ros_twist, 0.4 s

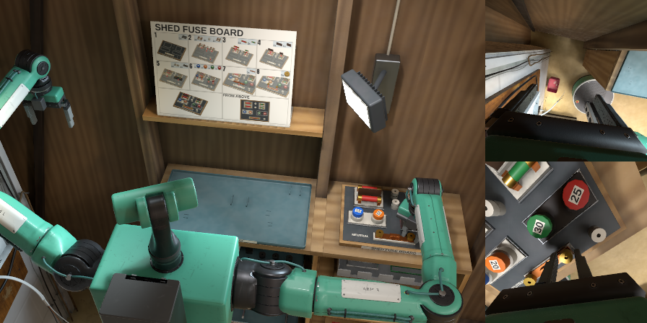R 436 -655 51, 0 0 -100, -48 -88 0, 31. L 499 476 342, 0 0 -100, 0 -100 0, 110. Base. Camera -673 -312 1387, 71 12 -69, 15 -99 -2

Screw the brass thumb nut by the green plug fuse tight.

right_twist: {linear: {x: -0.001, y: -0.001, z: 0.000}, angular: {x: 0.00, y: 0.00, z: 0.01}}
right_gripper: {position: 0.000}
left_twist: {linear: {x: 0.000, y: 0.000, z: 0.000}, angular: {x: 0.00, y: 0.00, z: 0.00}}
left_gripper: {position: 0.110}
cmd_vel: {linear: {x: 0.000, y: 0.000}, angular: {z: 0.000}}
